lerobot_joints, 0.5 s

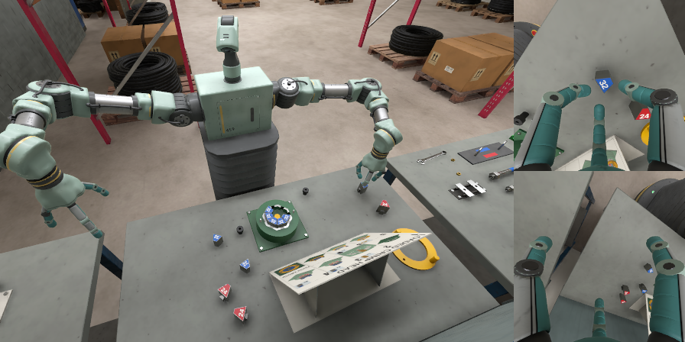R joints -15 112 21 95 -106 114 64, 385 -520 1154, 0 0 -100, 0 100 0, 142, tips 0 -82 147, 71 41 147, -71 41 147. L joints 67 84 -75 109 -125 101 71, 367 489 938, -1 0 -100, 22 98 0, 42, tips 0 40 146, 20 -11 147, -20 -12 147. Torso joints 404. Base. Camera 860 -168 1702, -65 21 -73, 30 95 0
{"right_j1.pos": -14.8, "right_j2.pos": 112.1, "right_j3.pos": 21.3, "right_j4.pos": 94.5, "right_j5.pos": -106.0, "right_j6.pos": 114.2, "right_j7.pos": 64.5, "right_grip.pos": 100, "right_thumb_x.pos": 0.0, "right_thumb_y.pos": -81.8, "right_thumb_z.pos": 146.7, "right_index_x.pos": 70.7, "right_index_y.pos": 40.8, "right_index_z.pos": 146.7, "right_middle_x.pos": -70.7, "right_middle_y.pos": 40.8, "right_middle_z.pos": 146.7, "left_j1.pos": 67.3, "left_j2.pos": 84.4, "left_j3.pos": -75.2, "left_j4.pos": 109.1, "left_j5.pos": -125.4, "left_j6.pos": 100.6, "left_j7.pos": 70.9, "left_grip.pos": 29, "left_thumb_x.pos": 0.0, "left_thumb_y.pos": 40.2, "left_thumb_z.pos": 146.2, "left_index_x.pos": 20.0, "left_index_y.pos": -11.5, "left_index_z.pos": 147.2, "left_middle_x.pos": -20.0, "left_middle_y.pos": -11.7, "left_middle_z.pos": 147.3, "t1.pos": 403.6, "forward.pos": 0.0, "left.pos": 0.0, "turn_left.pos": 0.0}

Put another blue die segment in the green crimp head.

{"right_j1.pos": -14.8, "right_j2.pos": 112.1, "right_j3.pos": 21.3, "right_j4.pos": 94.5, "right_j5.pos": -106.0, "right_j6.pos": 114.2, "right_j7.pos": 64.5, "right_grip.pos": 100, "right_thumb_x.pos": 0.0, "right_thumb_y.pos": -81.8, "right_thumb_z.pos": 146.7, "right_index_x.pos": 70.7, "right_index_y.pos": 40.8, "right_index_z.pos": 146.8, "right_middle_x.pos": -70.7, "right_middle_y.pos": 40.8, "right_middle_z.pos": 146.8, "left_j1.pos": 66.5, "left_j2.pos": 84.2, "left_j3.pos": -75.6, "left_j4.pos": 109.2, "left_j5.pos": -125.3, "left_j6.pos": 99.2, "left_j7.pos": 71.8, "left_grip.pos": 24, "left_thumb_x.pos": 0.0, "left_thumb_y.pos": 41.6, "left_thumb_z.pos": 146.0, "left_index_x.pos": 15.3, "left_index_y.pos": -8.7, "left_index_z.pos": 146.7, "left_middle_x.pos": -15.2, "left_middle_y.pos": -8.9, "left_middle_z.pos": 146.8, "t1.pos": 403.6, "forward.pos": 0.0, "left.pos": 0.1, "turn_left.pos": 0.0}
